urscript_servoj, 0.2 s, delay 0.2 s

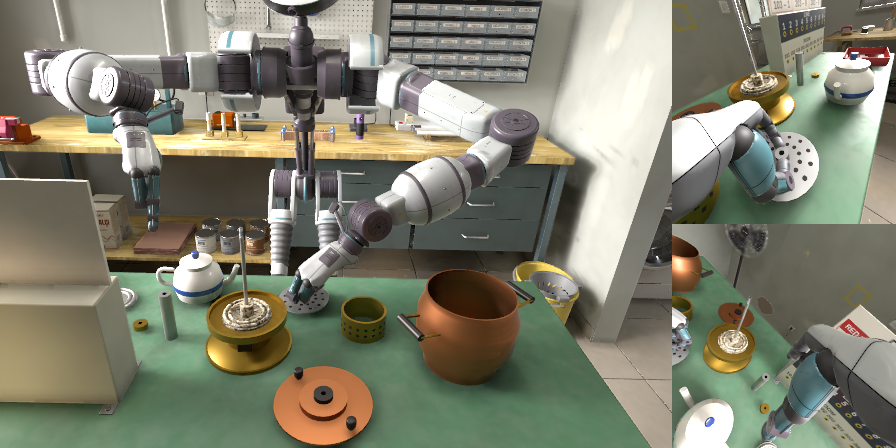R joints 117 71 -92 122 70 -61 38, 655 -280 1092, 0 0 -100, 95 31 0, 80, tips 21 -11 152, 22 126 154, 8 54 93. L joints 96 49 -102 112 66 -29 39, 597 27 840, -23 -30 -93, -79 62 0, 7, tips 24 -38 133, 26 -76 135, 9 -56 78. Torso joints 485. Base. Camera 1518 78 1482, -90 2 -43, 1 100 2
servoj([2.0367, 1.2475, -1.6049, 2.1322, 1.2281, -1.0589, 0.6659]) # right
rq_move(83) # right
set_thumb([0.021, -0.011, 0.152]) # right
set_index([0.022, 0.126, 0.154]) # right
set_middle([0.008, 0.054, 0.093]) # right
servoj([1.6683, 0.8618, -1.7840, 1.9615, 1.1481, -0.5111, 0.6894]) # left
rq_move(239) # left
set_thumb([0.024, -0.038, 0.133]) # left
set_index([0.026, -0.076, 0.135]) # left
set_middle([0.009, -0.056, 0.078]) # left
set_torso([0.485])
set_base([0.000, 0.000, 0.0000])

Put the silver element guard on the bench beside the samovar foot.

rq_move(135) # right
set_thumb([0.022, 0.009, 0.153]) # right
set_index([0.022, 0.112, 0.155]) # right
set_middle([0.009, 0.054, 0.093]) # right
servoj([1.6414, 0.8604, -1.7824, 1.9468, 1.1262, -0.4838, 0.6856]) # left
rq_move(255) # left
set_thumb([0.025, -0.046, 0.130]) # left
set_index([0.028, -0.068, 0.132]) # left
set_base([0.000, 0.000, -0.0002])
